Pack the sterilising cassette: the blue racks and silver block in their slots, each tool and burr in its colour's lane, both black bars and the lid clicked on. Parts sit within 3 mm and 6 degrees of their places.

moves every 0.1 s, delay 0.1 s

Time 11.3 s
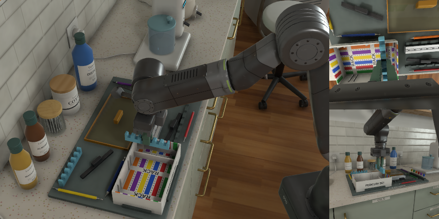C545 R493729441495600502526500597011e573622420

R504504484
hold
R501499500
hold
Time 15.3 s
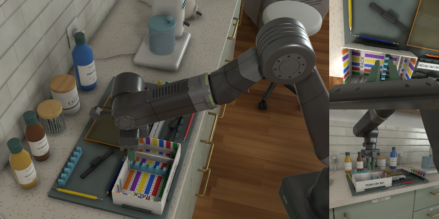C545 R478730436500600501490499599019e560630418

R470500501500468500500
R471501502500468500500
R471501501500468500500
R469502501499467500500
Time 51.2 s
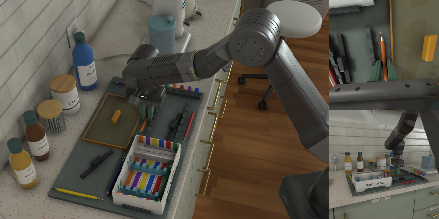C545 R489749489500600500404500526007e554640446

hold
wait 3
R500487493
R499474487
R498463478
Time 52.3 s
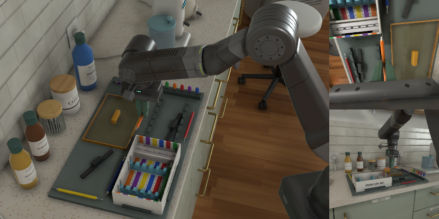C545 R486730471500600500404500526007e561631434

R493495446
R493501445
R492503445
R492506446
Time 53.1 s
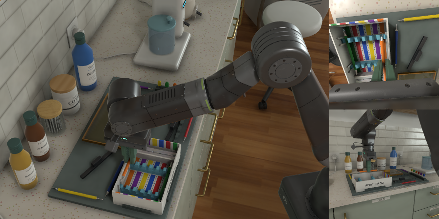C545 R480733430500600500404500526007e560630416

hold
R501499500
hold
R501500500
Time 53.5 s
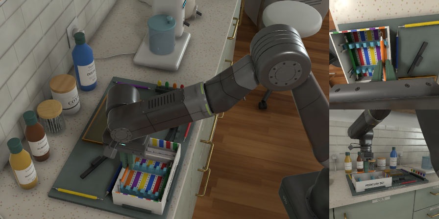C545 R480733429500600500404500526007e560630415

R502504500500499500500
R502508500
R502512500
R501515500
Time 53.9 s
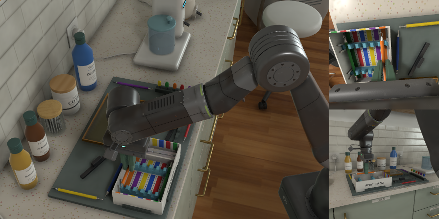C545 R480737429500600500403500526007e559631415

R501513500
R501509500
R501505500
R501503500500500500510
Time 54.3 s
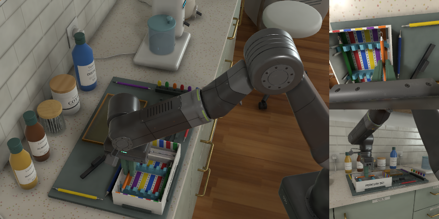C545 R480741429500600500403500526007e557632415

R501501500500500500504
hold
hold
hold
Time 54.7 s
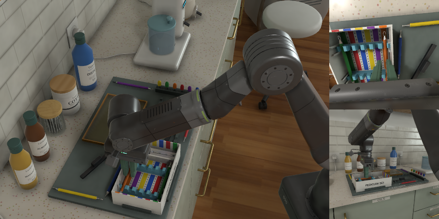C545 R480742429500600500403500526011e557633415

hold
R501489499
R501477499
R501468500500501500500
R499467499500504500509
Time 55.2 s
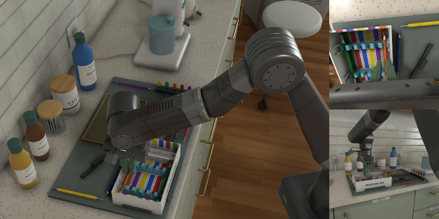C545 R480737429500600500403500526011e558631415

R492476497500514500500
R485488494500524500500
R481498493500530499500
R480500493500531500500
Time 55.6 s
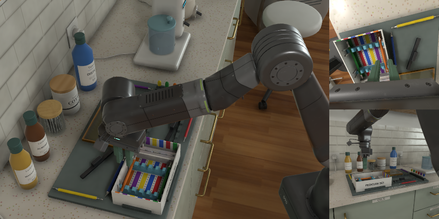C545 R476728428500600500410500544020e560630415

R481501493500532500500
R481500493500532500500
R480501493500532500500
R479502492500532501500
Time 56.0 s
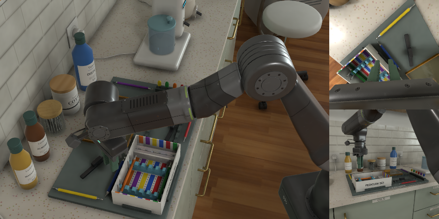C545 R466728424501600500444501583020e551637413

R478503491500532501500
R477504491500532500500
R474507491500532500500
R471509490500531500500
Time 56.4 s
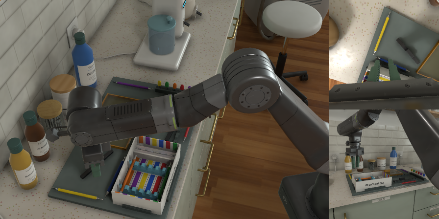C545 R456730421501600500489500599020e543646411

R473510490500526500500
R478509492500520500500
R488505495500511501500
hold
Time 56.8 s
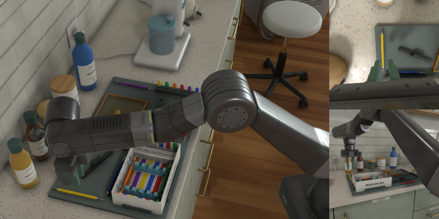C545 R445734417501600500524500597020e535656409

hold
R501499500
R500501500
R500509500501500500500
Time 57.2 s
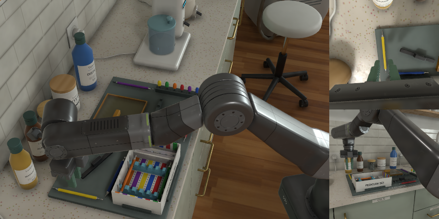C545 R445734417500600500524500597020e535656409

R500518501
R500524500
R501525500
R501522500
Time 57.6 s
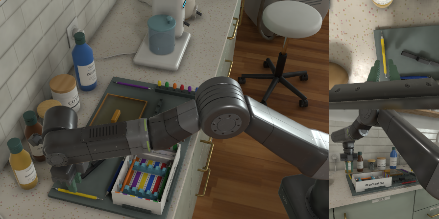C545 R444742417500600501524499597020e533659409

R501517500
R501510500
R501505500
hold
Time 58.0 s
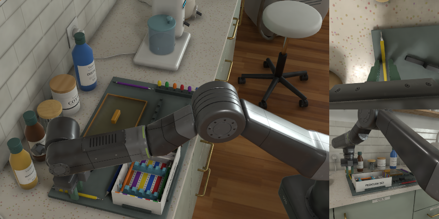C545 R444749417500600501524499597020e532661409

hold
R501499500500500500480
hold
hold
hold
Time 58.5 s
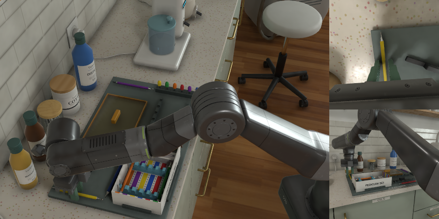C545 R444749417500600500524499597014e532661409

hold
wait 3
R504487500
R507474501500499500500
R513461502500495501500
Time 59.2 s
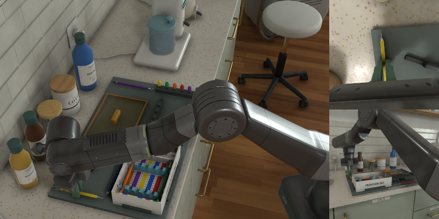C545 R446744417500600500524500597007e534658409

R518459503500489500500
R523465504500480500500
R524479505500473499500
R524489505500470499500
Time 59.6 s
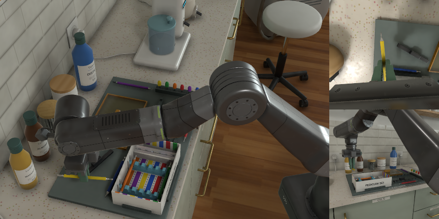C545 R453731419500600500503500600007e541648410

R523494505500470500500
R523497504500470500500
R523499504500469500500
R523500504500469500500
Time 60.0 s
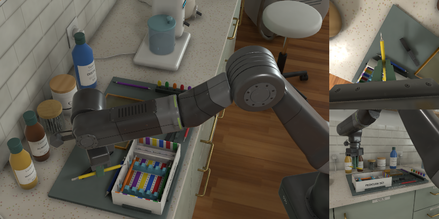C545 R464730421500600500454500589007e550638412

R524500505500470500500
R526501505501470500500
R528503506501470500500
R532504506500469500500
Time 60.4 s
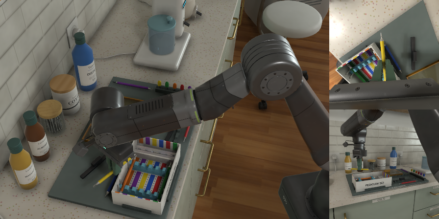C545 R474731423499600501420499560007e558632413

R535505507500470499500
R534505506500476499500
R528505505500483500500
R516502503500491500500
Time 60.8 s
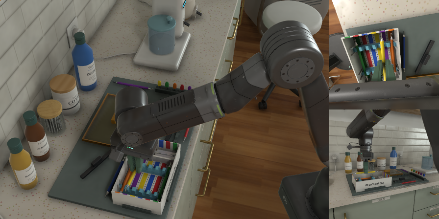C545 R488733426500600500404500528007e566626414

R506500501
hold
hold
R500504500500501501500
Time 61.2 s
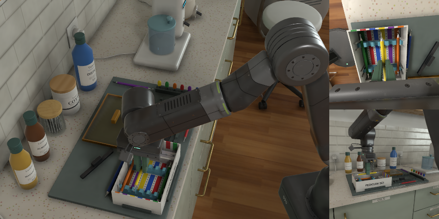C545 R489733426500600500403500525007e567626414

R500511501
R500517501501501500500
R501518500
R501516500
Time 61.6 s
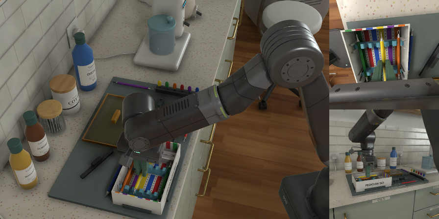C545 R488740426500600501404500526007e564628414

R501514500
R501510500
R501506500500500501510
R501503500500500501504
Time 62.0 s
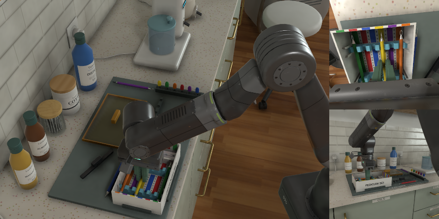C545 R488744426500600501404499526007e561629414

hold
hold
hold
hold
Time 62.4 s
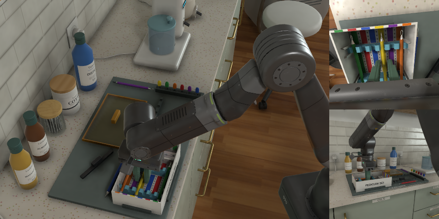C545 R488745426499600501404499526011e561629414

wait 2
R501488500
R501476500
R501466503500502500500
R500464509500505500500
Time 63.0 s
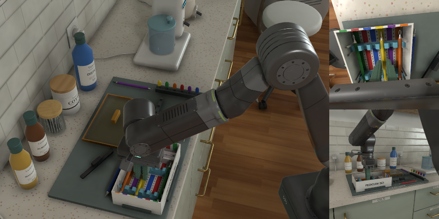C545 R488740426499600501404499526011e564628414

R498473525499511500500
R496486541499517499509
R494496552500522499500
R494500556500525500500
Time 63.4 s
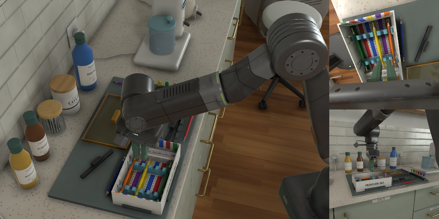C545 R487729439500600500411500545011e565626421

R494500557500525501500
R494500557500525500500
R494500557500525500500
R494501558500525500500
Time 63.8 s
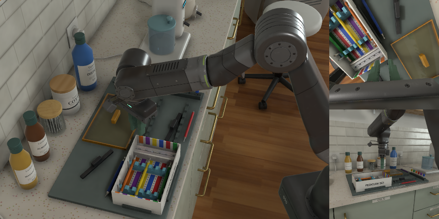C545 R484729464500600500433500574020e560631432

R494500557501525500500
R494500557501525500500
R494499557500525500500
R494500557500525500500
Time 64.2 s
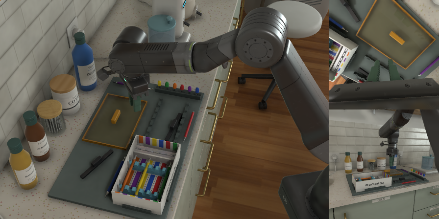C545 R481730489500600500465500594020e554640445

R494503557501525500500
R494507556501525500500
R494514553500524501500
R495520549500523501500
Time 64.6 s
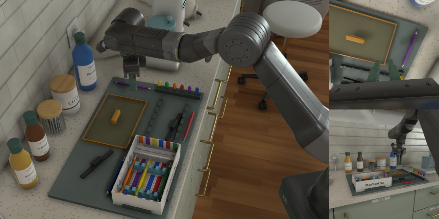C545 R478732513501600500502500600020e547653459

R496520539501518500500
R498516527501512500500
R499508513501506500500
R501502504
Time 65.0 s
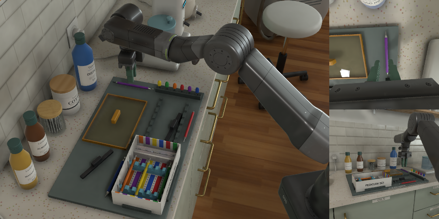C545 R476740528501600500525500597020e544665467

hold
R501499499500500501500
hold
hold
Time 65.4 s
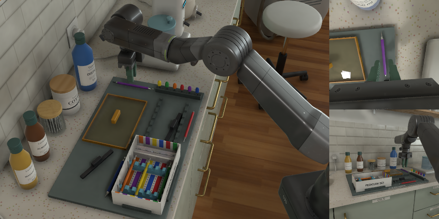C545 R476741529500600500526500597020e544665468

hold
hold
R501498498
hold
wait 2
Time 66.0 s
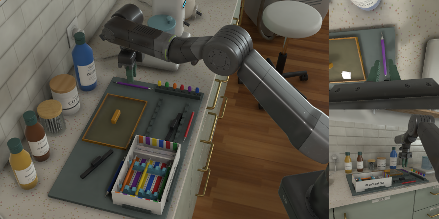C545 R476740529500600500526500597020e544665467

R502508499
R502516499
R502519499
R502516499
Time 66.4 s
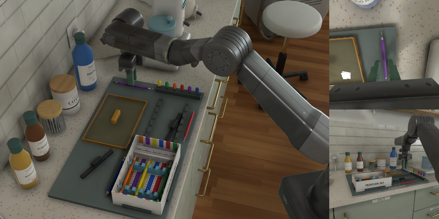C545 R476746528500600500526500597020e543666468

R502510499
R501505499
R501501499
hold
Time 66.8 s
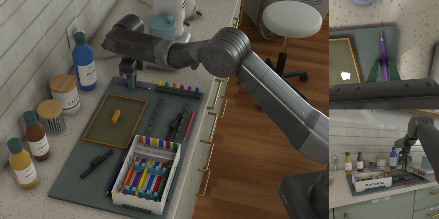C545 R476749528500600500526500597020e543667468

hold
R501499499500500500480
hold
hold
hold
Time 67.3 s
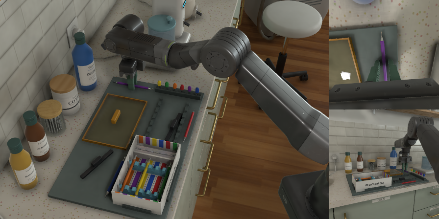C545 R476749528500600500526500597020e543667468

hold
hold
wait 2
R502487494
R502473486
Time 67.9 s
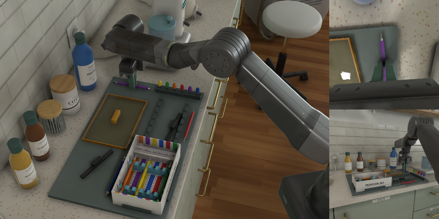C545 R476749528500600500526500597007e543667468

R503461475500497500500
R504459466500493500500
R504463457500487500500
R505472450500481500500
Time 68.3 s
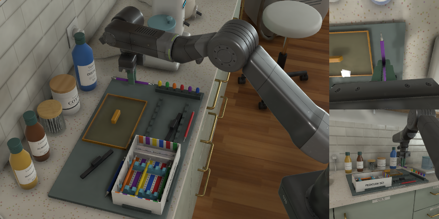C545 R477736519500600500521500598007e547656461

R505484445500476500500
R505493443500473500500
R505498442500472499500
R505499442500471499500
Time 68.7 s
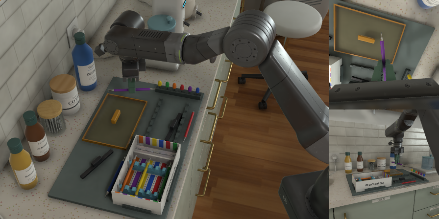C545 R478728497500600501488499599007e553642448

R505499442499471500500
R505500443499471500500
R505500443500471500500
R506500442500471500500
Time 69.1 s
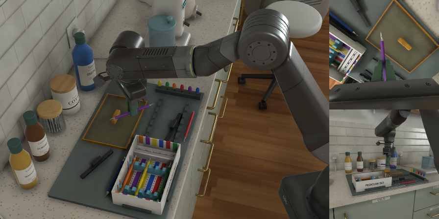C545 R480729472500600500447500585007e557634435

R506500442500472500500
R505502442499472500500
R505505443499473500500
R505508446500475500500
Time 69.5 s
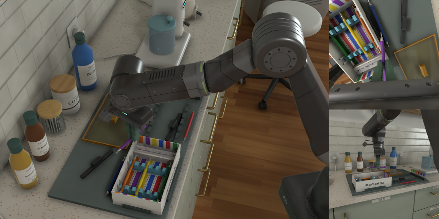C545 R482730445500600500414500551007e562629421

R504508456500480500500
R503507468499485500500
R502504484499492500500
hold
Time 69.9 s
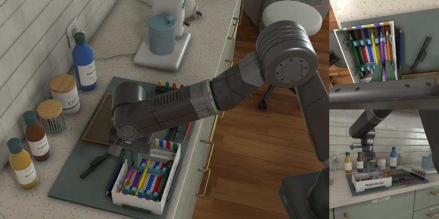C545 R483733429500600500404500528007e563628415

R501499500
hold
hold
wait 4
R501505501501500500500
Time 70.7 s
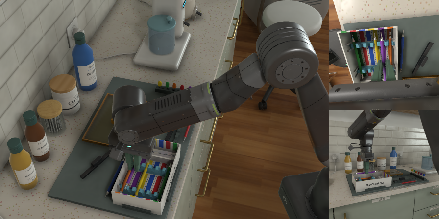C545 R483733427500600500403500526007e563628415

R502511502
R502516501
R501518501
R501517500
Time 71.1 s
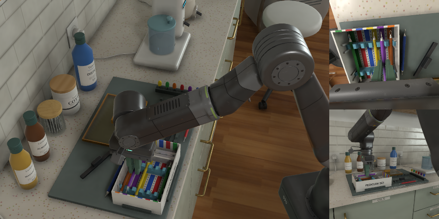C545 R484739428500600501403500526007e561629415

R501514500
R501510500
R501507500500500500510
R501503500500500500504
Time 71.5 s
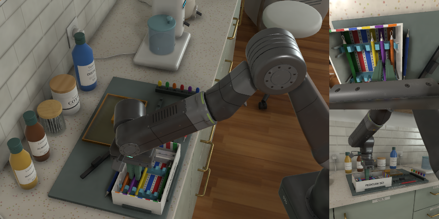C545 R484744428501600501403500526007e558632415

hold
hold
hold
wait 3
R501488500
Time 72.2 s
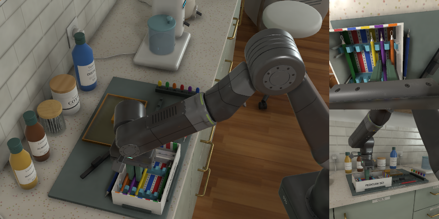C545 R484745428501600501403500526011e557632415

R502476500
R504465503
R507463508
R516474521
